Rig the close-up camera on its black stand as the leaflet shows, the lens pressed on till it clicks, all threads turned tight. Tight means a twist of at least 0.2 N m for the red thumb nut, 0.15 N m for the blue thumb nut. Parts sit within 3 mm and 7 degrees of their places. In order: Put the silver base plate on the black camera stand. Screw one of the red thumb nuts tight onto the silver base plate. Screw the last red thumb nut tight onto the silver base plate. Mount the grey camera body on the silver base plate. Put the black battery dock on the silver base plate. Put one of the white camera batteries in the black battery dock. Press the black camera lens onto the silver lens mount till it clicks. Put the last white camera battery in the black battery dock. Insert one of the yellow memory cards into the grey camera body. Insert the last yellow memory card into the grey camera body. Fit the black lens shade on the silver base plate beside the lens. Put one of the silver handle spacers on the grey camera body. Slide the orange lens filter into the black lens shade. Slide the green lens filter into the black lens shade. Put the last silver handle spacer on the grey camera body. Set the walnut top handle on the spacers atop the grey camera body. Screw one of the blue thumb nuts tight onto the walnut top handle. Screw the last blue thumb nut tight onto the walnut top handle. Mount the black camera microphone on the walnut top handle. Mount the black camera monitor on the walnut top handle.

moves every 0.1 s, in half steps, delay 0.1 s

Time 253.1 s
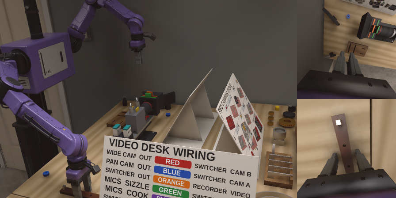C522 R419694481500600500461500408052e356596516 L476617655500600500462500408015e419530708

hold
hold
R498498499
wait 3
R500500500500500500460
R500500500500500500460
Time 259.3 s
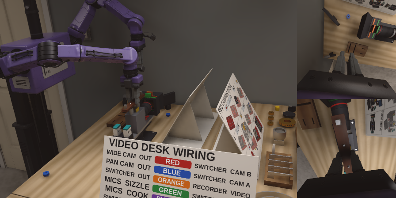C522 R468643578500600500592500460027e391571550 L476617655500600500462500408015e419530708

hold
hold
hold
hold
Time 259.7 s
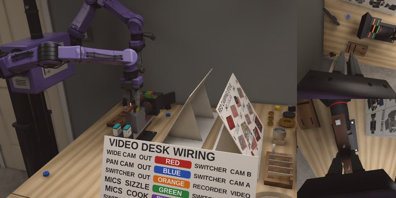C522 R469645578500600500592499460027e391572550 L476617655500600500462500408015e419530708

R500504500500500500517
hold
hold
hold
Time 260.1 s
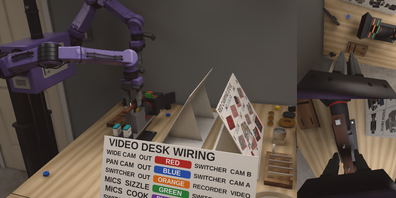C522 R469646578500600499592499460044e391572550 L476617655500600500462500408015e419531708

R500488500
R500470500
R497446498
R489428494500504500500
